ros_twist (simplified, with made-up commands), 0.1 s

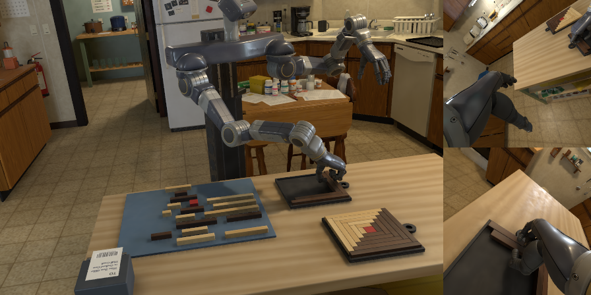R 613 64 19, -8 1 -100, 28 96 -1, 10, tips 18 29 107, 18 64 108, 7 44 66, -10 41 59, -22 41 54. L 393 432 284, 0 0 -100, -100 0 0, 96, tips 15 12 123, 21 -106 124, 4 -106 125, -13 -107 122, -28 -104 102. Base. Camera 1614 -761 696, -85 36 -38, 42 90 -8

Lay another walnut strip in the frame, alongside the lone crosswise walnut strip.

right_twist: {linear: {x: 0.008, y: -0.004, z: 0.054}, angular: {x: 0.00, y: 0.00, z: 0.00}}
right_gripper: {position: 0.011}
right_thumb: {thumb_x: 0.000, thumb_y: 0.000, thumb_z: 0.000}
right_index: {index_x: -0.009, index_y: 0.010, index_z: 0.006}
right_middle: {middle_x: 0.000, middle_y: 0.000, middle_z: 0.000}
right_ring: {ring_x: 0.000, ring_y: 0.000, ring_z: 0.000}
right_little: {little_x: 0.000, little_y: 0.000, little_z: 0.000}
left_twist: {linear: {x: 0.000, y: 0.000, z: 0.000}, angular: {x: 0.00, y: 0.00, z: 0.00}}
left_gripper: {position: 0.096}
left_thumb: {thumb_x: 0.000, thumb_y: 0.000, thumb_z: 0.000}
left_index: {index_x: 0.000, index_y: 0.000, index_z: 0.000}
left_middle: {middle_x: 0.000, middle_y: 0.000, middle_z: 0.000}
left_ring: {ring_x: 0.000, ring_y: 0.000, ring_z: 0.000}
left_little: {little_x: 0.000, little_y: 0.000, little_z: 0.000}
cmd_vel: {linear: {x: 0.000, y: 0.000}, angular: {z: 0.00}}
